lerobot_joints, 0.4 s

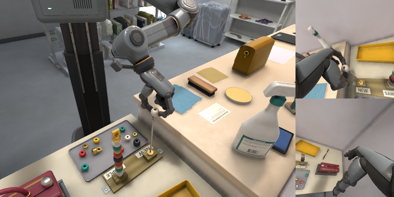R joints 77 64 -36 101 -109 98 -134, 549 -130 551, 0 0 -100, 100 0 0, 96, tips 17 -13 122, 29 106 123, 6 107 125, -18 107 121. L joints 41 59 -59 115 28 -92 118, 579 239 226, 11 -9 -99, -59 -81 0, 9, tips 18 -28 107, 25 -63 109, 6 -44 64, -14 -42 57. Torso joints 792. Base. Camera 977 97 606, -76 22 -61, 24 97 4
{"right_j1.pos": 77.3, "right_j2.pos": 63.9, "right_j3.pos": -35.7, "right_j4.pos": 100.7, "right_j5.pos": -109.1, "right_j6.pos": 98.3, "right_j7.pos": -133.7, "right_grip.pos": 100, "right_thumb_x.pos": 16.8, "right_thumb_y.pos": -12.7, "right_thumb_z.pos": 121.9, "right_index_x.pos": 29.1, "right_index_y.pos": 106.0, "right_index_z.pos": 123.5, "right_middle_x.pos": 5.6, "right_middle_y.pos": 107.0, "right_middle_z.pos": 124.6, "right_ring_x.pos": -18.0, "right_ring_y.pos": 106.8, "right_ring_z.pos": 121.1, "left_j1.pos": 40.6, "left_j2.pos": 59.5, "left_j3.pos": -59.0, "left_j4.pos": 114.6, "left_j5.pos": 28.2, "left_j6.pos": -92.4, "left_j7.pos": 117.8, "left_grip.pos": 10, "left_thumb_x.pos": 17.7, "left_thumb_y.pos": -27.9, "left_thumb_z.pos": 107.2, "left_index_x.pos": 25.4, "left_index_y.pos": -63.1, "left_index_z.pos": 108.8, "left_middle_x.pos": 5.6, "left_middle_y.pos": -44.2, "left_middle_z.pos": 63.7, "left_ring_x.pos": -13.5, "left_ring_y.pos": -42.3, "left_ring_z.pos": 56.5, "t1.pos": 792.0, "forward.pos": 0.0, "left.pos": 0.0, "turn_left.pos": 0.0}

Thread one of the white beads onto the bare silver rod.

{"right_j1.pos": 77.3, "right_j2.pos": 63.9, "right_j3.pos": -35.7, "right_j4.pos": 100.7, "right_j5.pos": -109.1, "right_j6.pos": 98.3, "right_j7.pos": -133.7, "right_grip.pos": 100, "right_thumb_x.pos": 16.8, "right_thumb_y.pos": -12.7, "right_thumb_z.pos": 121.9, "right_index_x.pos": 29.1, "right_index_y.pos": 105.9, "right_index_z.pos": 123.5, "right_middle_x.pos": 5.6, "right_middle_y.pos": 107.0, "right_middle_z.pos": 124.6, "right_ring_x.pos": -18.0, "right_ring_y.pos": 106.8, "right_ring_z.pos": 121.1, "left_j1.pos": 40.6, "left_j2.pos": 58.0, "left_j3.pos": -59.9, "left_j4.pos": 113.1, "left_j5.pos": 27.1, "left_j6.pos": -91.9, "left_j7.pos": 118.2, "left_grip.pos": 0, "left_thumb_x.pos": 18.7, "left_thumb_y.pos": -31.9, "left_thumb_z.pos": 105.2, "left_index_x.pos": 24.4, "left_index_y.pos": -57.1, "left_index_z.pos": 106.3, "left_middle_x.pos": 5.6, "left_middle_y.pos": -44.3, "left_middle_z.pos": 63.6, "left_ring_x.pos": -13.3, "left_ring_y.pos": -41.5, "left_ring_z.pos": 57.0, "t1.pos": 792.0, "forward.pos": 0.0, "left.pos": 0.0, "turn_left.pos": 0.0}
